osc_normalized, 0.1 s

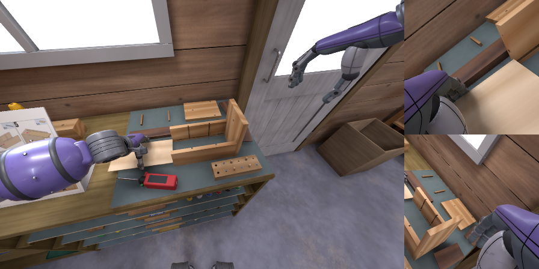R 443 -248 336, 0 0 -100, 82 57 0, 62, tips 15 8 124, 21 85 126, 4 85 125, -12 86 122. L 468 238 26, 0 -1 -100, -99 -12 0, 96, tips 16 21 119, 21 -110 121, 3 -107 125, -12 -109 120. Base. Head 0 49. Camera 161 0 500, 66 0 -75, 0 -100 0

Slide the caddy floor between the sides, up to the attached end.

[0.000, 0.000, 0.000, 0.000, 0.000, 0.000, -0.31, 0.000, 0.000, 0.000, 0.000, 0.000, 0.000, 0.000, 0.000, 0.000, 0.000, 0.000, 0.000, 0.000, 0.000, 0.000, 0.000, 0.000, 0.000, -1.00, 0.000, 0.000, 0.000, 0.000, 0.000, 0.000, 0.000, 0.000, 0.000, 0.000, 0.000, 0.000, 0.000, 0.000, 0.000, 0.000, 0.000]
